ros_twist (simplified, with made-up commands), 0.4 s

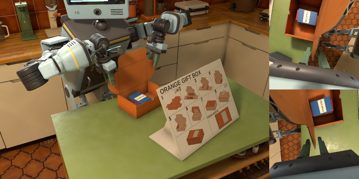R 380 -150 167, 0 18 -98, 100 0 0, 27. L 379 140 168, 0 -28 -96, -100 -1 1, 27. Base. Camera 1282 -754 762, -66 55 -51, 65 76 -2

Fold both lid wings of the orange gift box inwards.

right_twist: {linear: {x: 0.000, y: 0.000, z: 0.000}, angular: {x: 0.00, y: 0.00, z: 0.00}}
right_gripper: {position: 0.000}
left_twist: {linear: {x: 0.000, y: 0.000, z: 0.000}, angular: {x: 0.00, y: 0.00, z: 0.00}}
left_gripper: {position: 0.000}
cmd_vel: {linear: {x: 0.000, y: 0.000}, angular: {z: 0.000}}
